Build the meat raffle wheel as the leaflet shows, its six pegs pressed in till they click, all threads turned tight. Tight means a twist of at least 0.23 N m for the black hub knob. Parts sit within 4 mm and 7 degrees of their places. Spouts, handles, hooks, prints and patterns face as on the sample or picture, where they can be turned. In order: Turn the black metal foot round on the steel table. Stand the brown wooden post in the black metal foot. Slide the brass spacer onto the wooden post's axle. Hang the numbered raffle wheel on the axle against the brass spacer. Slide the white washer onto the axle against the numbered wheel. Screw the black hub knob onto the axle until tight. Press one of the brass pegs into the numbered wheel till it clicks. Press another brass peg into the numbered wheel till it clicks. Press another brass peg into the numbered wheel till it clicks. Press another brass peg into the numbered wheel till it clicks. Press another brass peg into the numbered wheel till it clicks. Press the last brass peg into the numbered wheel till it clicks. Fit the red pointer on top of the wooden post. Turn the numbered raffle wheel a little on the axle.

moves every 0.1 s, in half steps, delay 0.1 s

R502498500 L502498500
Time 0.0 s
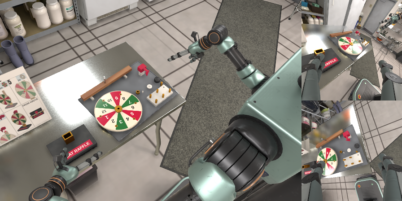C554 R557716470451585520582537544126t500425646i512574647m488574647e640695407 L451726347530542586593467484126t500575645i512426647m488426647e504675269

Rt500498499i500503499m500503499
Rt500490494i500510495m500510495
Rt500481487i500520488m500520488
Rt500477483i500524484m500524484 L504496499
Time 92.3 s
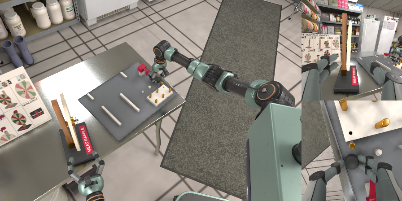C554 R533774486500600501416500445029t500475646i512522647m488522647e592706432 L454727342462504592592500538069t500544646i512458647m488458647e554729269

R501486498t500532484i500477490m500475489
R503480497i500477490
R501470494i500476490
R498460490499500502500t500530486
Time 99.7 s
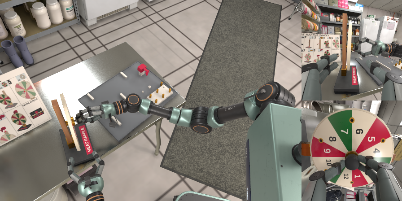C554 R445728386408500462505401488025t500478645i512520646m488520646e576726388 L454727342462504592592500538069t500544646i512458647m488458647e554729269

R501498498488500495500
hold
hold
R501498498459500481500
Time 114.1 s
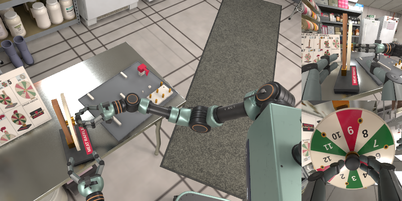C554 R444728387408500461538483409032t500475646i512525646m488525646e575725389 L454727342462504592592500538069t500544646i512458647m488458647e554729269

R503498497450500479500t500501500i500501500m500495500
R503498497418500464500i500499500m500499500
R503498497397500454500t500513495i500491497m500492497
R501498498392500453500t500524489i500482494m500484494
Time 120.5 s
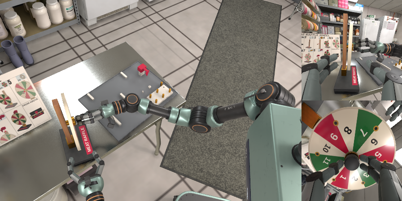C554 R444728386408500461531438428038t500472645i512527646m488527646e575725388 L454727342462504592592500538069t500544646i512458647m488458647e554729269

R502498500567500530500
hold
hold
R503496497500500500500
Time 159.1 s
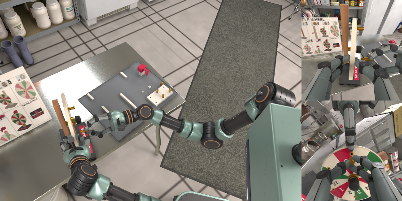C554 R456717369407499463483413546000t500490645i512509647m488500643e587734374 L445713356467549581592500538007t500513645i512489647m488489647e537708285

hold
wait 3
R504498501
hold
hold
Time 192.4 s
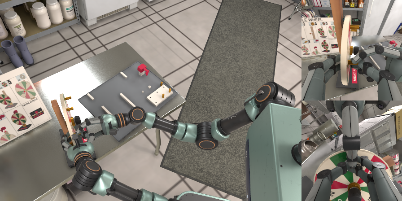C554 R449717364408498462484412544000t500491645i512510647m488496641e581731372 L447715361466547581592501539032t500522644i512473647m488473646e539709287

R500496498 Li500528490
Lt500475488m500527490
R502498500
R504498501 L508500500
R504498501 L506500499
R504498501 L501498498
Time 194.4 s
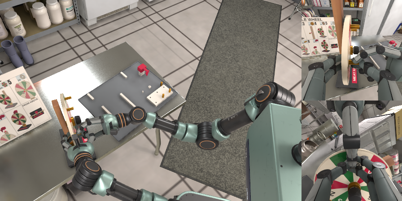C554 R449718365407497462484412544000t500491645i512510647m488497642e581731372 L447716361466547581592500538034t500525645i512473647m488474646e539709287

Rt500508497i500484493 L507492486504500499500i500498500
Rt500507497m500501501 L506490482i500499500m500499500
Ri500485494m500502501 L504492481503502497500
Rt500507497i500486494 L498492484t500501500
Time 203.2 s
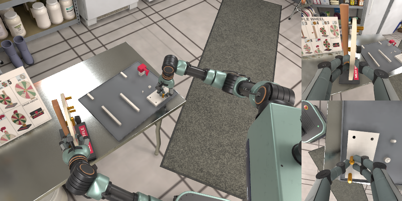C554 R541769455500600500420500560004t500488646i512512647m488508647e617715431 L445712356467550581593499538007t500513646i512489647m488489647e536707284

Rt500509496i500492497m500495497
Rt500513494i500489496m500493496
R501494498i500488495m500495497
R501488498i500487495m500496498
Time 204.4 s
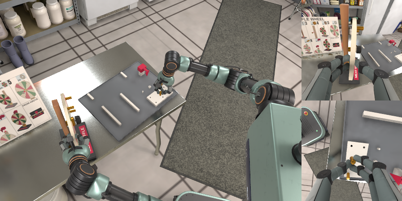C554 R535757449488599499419491558000t500492644i512512647m488501644e620710435 L445712356468550581593499538007t500513646i512489647m488489647e536707284

R444470435496490534500
R441470432494490536500
R438470430494490536500
R438470430495490538500
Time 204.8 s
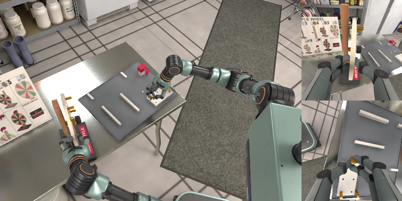C554 R522752436465594494419473553000t500492644i512512647m488501644e621713433 L445713356467550581593499538007t500513646i512489647m488489647e536707284

R435470427495488538500
R436470429495488538500i500486494
R434468427495490538500
R435468427495490538500
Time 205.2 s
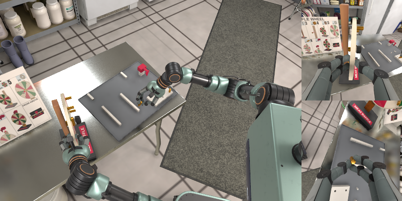C554 R510747424446583489424457548000t500492644i512512647m488501644e618720426 L445712356467550581593499538007t500513646i512489647m488489647e536707284

R438470428495490538500
R437468426495490538500 Lt500486494m500510496
R435468427495490538500
R438466428495490538500
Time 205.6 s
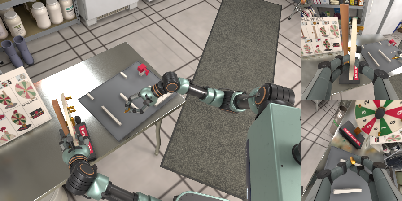C554 R494739407425563480436437545000t500492644i512512647m488501644e613729413 L445712356467550581593499538007t500513646i512489647m488489647e536707284

R437464426495490538500
R437462424495490538500t500508497i500485493
R440460428495490538500
R442460429494490536500
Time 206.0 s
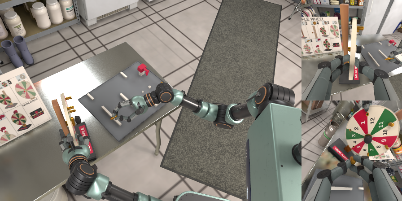C554 R480732393412540473452424543000t500491645i512512647m488501644e605736397 L445712356467550581593499538007t500513646i512489647m488489647e536707285

R442458429494492536500
R447458432494492534500
R450458436494494534500
R457464447494494528500
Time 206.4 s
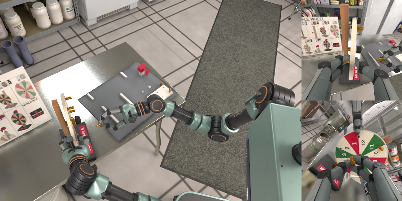C554 R468723379407516466470416544000t500491645i512511647m488501643e597737383 L445713356467550581593499538007t500513646i512489647m488489647e536707285

R464472459496496519500
R473482473498498511500
R482490484499498506500 L504498499
R490496492
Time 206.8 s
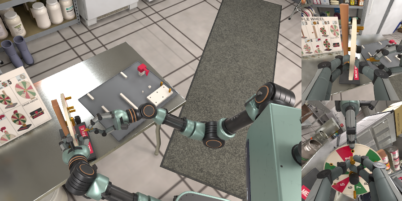C554 R459718370407501463481413546000t500491645i512511647m488501643e590735375 L444713356467549581593499538007t500513646i512489647m488489647e536707285

R493496496
R495496497
R497498497
hold
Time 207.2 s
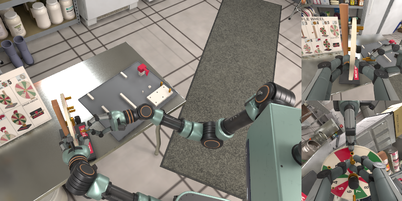C554 R457717369407499463482413546000t500491645i512511647m488501643e587734375 L445713356467549581593499538007t500513646i512489647m488489647e536707285

hold
hold
R500498498t500515493i500481491m500493497 Lt500480490i500515493m500515494
Rt500519490i500479489m500491495 Lt500477487i500518491m500517492
R497496495499502502500i500478489m500491495 Lt500477487m500518492
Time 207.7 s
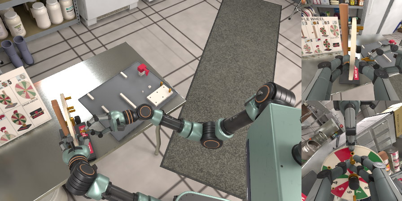C554 R456717369407500463482413546000t500491645i512511647m488499643e587734374 L445713356467549581593499538006t500513645i512490647m488489647e536707285

R494496493499502504500i500477488
R492496492499502504500m500492496
R492496494499502504500
R492496494
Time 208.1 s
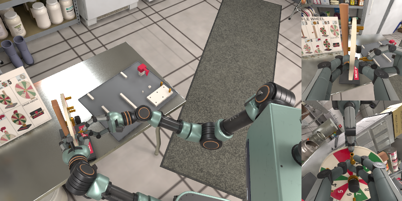C554 R454717368407497464485413547000t500492645i512511647m488498642e586734373 L445713356467550581593499538006t500512645i512490647m488489647e536707285

R492496494499502502500
R492496494
R495498495
R495498495
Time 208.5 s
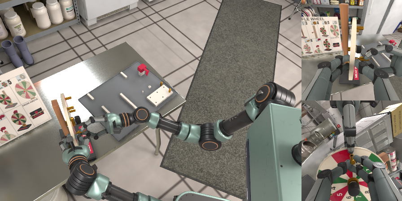C554 R453717367406495465486413547000t500492645i512511647m488498643e585733372 L445713356467550581593499538006t500512645i512490647m488489647e536707285

R495498495
R495496495
R495496495 L504498499
R495496495 L508498500
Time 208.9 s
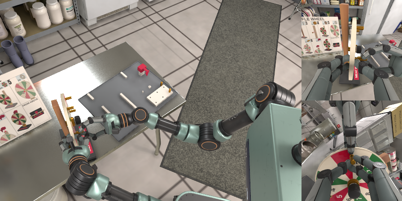C554 R451717366406495465486413548000t500492644i512511647m488498643e583732371 L444713356467550580593500538006t500512645i512489647m488489647e536707285

R495498495 L511498502
R492498494 L515498505502502500500
R490496492 L515498505t500479490i500520491m500520491
R490496492 L516498507
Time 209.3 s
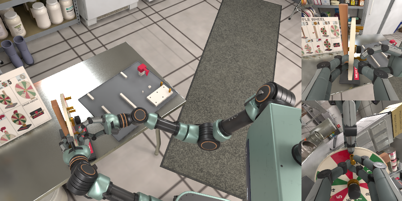C554 R450717366407495465487413548000t500492644i512511646m488498643e583732371 L445713356466549580592500538006t500510644i512487647m488487648e537708285

R490496492 L516498507t500482490i500523489m500523489
R488496493t500520489i500480492
hold
L511498504t500481489i500522490m500523490
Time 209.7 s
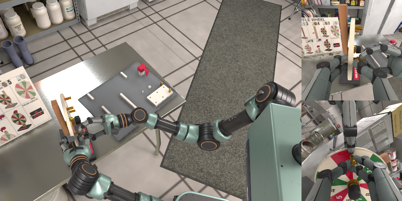C554 R450717366407495465487413548000t500493643i512512646m488498643e583732371 L445713356466549580592500539006t500509644i512486647m488486648e537708285

R490498492 L507498503
L506498501
R492498494 L506498501
hold
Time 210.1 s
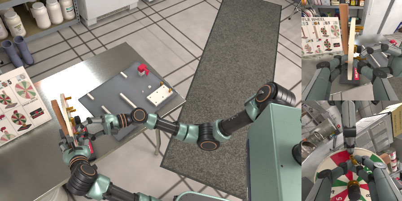C554 R450717365407495465487413548000t500494643i512513647m488498643e582732371 L445713356466549580592500538006t500509644i512486647m488486648e537708285

hold
hold
R497498497 L509496502
R501498498
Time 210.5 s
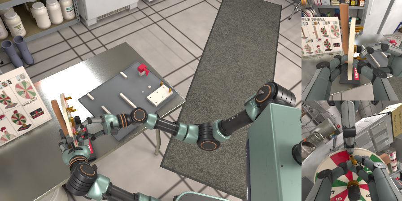C554 R450717365407495465487413548000t500494643i512513647m488498643e582732371 L445713356467549580592500538006t500509644i512486647m488486648e537707284

R506500501 L507496503
R513498503
R522498507 Li500520492m500521491
R527498508 L504498499
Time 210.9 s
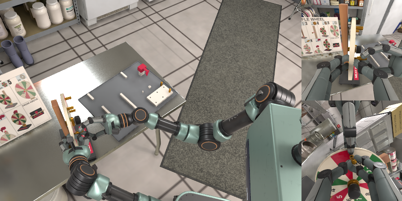C554 R452717366406495465486413548000t500494643i512513647m488498643e583732371 L445713356467549581593499538006t500511645i512488647m488488647e537707285

R525496509
R518498506
hold
hold
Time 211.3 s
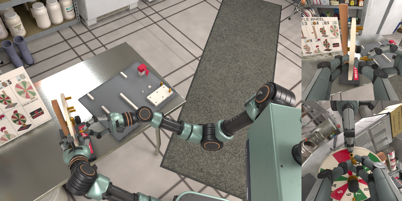C554 R456717368406495465486413548000t500494643i512513647m488498643e587734372 L445713356467549581593499538006t500511645i512488647m488488647e537707285

hold
R500496498
hold
hold
hold
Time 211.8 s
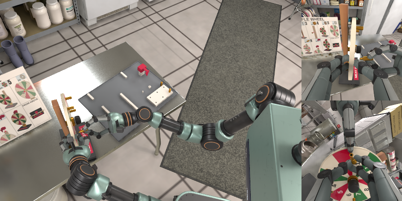C554 R455717368406495465486413548000t500494643i512513647m488498643e587734372 L445713356467549581593499538006t500511645i512488647m488488647e537707285

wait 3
R501500498 Lt500478488i500517493m500519492
R499500496499502502500
R499500496499504504500
R499500496499506504500
R497502495499506502500 L504496499500500500500
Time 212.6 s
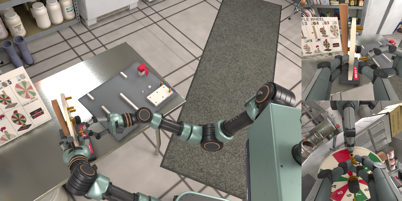C554 R455717367406494466488413548000t500494643i512513647m488498643e587734371 L445713356467549581593499538006t500511645i512488647m488488647e537707285

R497500495499504502500
R495498495
R495498497
R493498496
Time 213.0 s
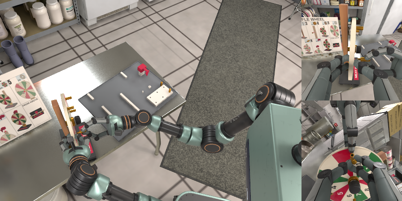C554 R453718366405492469491413549000t500494643i512513647m488498643e587734370 L445713356467549581593500538006t500511645i512488647m488488647e537707285

R495496495
R495496495
R495498495 L504498499
R495498495
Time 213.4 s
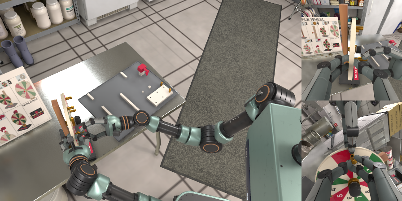C554 R452718366405492469491413549000t500494643i512513647m488498643e585733369 L445713356467549581593500538006t500511645i512488647m488488647e537707285

R495496495 L508498500
R495496495 L511498502
R495496495 L514498505
R492496494 L516498507
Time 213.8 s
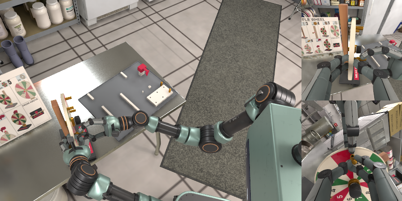C554 R451718365405492469491413549000t500494643i512513647m488498643e584733369 L445713356467549580592500538006t500510644i512487647m488487648e537708285

R490496492 L516498507t500479488i500520492m500521491
L516498507
R490498492t500517491i500477489 Lt500481489i500522491m500523490
R490498492i500478491
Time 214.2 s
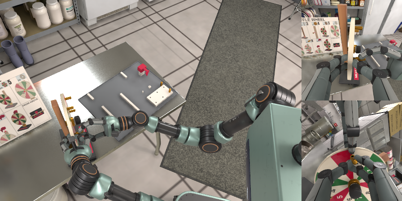C554 R451718365405492469491413549000t500495643i512514647m488499643e584733369 L445713356466549580592501539006t500508644i512485648m488485648e538708285

L511498504
L507498503
R490498494 L505498503
L507498503
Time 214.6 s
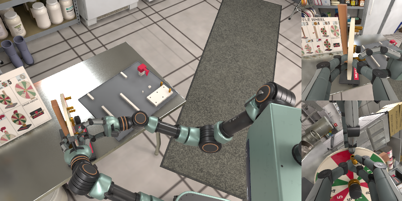C554 R450718365405492469491413549000t500495643i512514647m488499643e584733369 L445713356466549580592500539006t500508644i512485648m488485648e537708285

L507498503
R495496495
hold
hold
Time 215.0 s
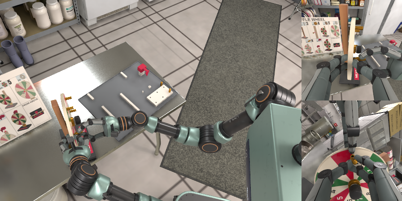C554 R450718365405492469491413549000t500495643i512514647m488499643e583732369 L445713356466549580592500539006t500508644i512485648m488485648e537708285

R497498497
R500498498
R504498499 L507498503
R508498500499500502500
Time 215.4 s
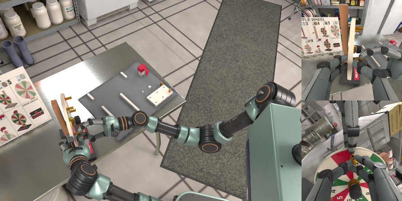C554 R450718365405492469491413549000t500495643i512514648m488499643e584733369 L445713356466549580592500538006t500508644i512485648m488485648e537708285

R513498501497500507500
R513498503496500509500 L504498501
R513498503496500511500t500519489i500478490
R513498501495500514500
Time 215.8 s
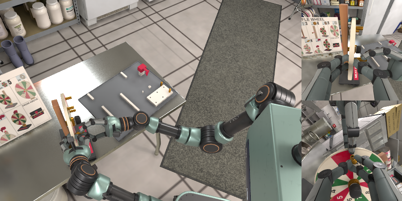C554 R452718366406488469494414550000t500494643i512513648m488499643e585733369 L445713356467549581593500538006t500510644i512487648m488487648e537708285

R511500502495498515500
R509500502495498514500
R505498503496500509500 Lt500479488i500519491m500520491
R504496501497500505500
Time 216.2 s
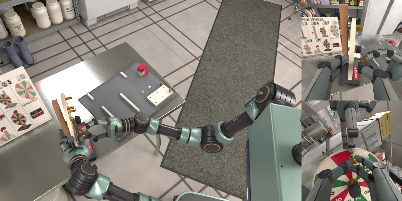C554 R454718366407479469501415553000t500494643i512513648m488499643e586734370 L445713356467549581593500538006t500510644i512488648m488487648e537708285

hold
hold
hold
hold
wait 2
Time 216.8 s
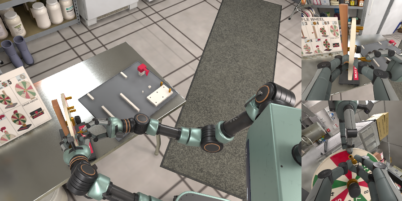C554 R454718366408476469504416554000t500494643i512513648m488499643e586734370 L445713356467549581593499538006t500511645i512488647m488487648e537708285

R501498498
R500498498500500502500
hold
R500496498499498502500
R498496499
R495496497
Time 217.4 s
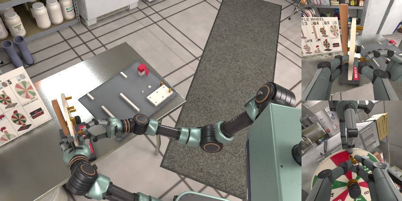C554 R454718366408475469504416554000t500494643i512513648m488499643e586734370 L445713356467549581593499538006t500511645i512488647m488487648e537708285

R495498497
R497498497
R497498497
R497498497
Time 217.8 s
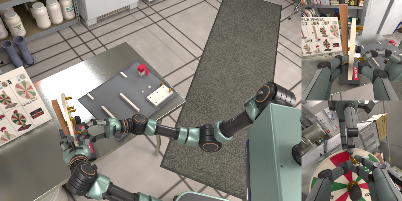C554 R452718366409474468504416555000t500494643i512513648m488499643e584733370 L445713356467549581593499538006t500511645i512488647m488487648e537708285

R495498497 L504498499
R495496497
R497496497 L506498501
R497496497
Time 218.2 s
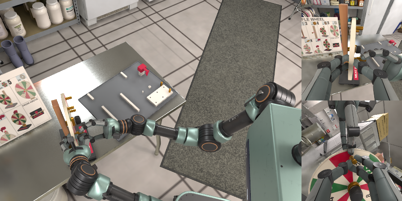C554 R451718365409475468504416555000t500494643i512513648m488499643e583732370 L445713356467549581593500538006t500510644i512488647m488487648e537708285

R495496497
R495496495
R495498495
hold
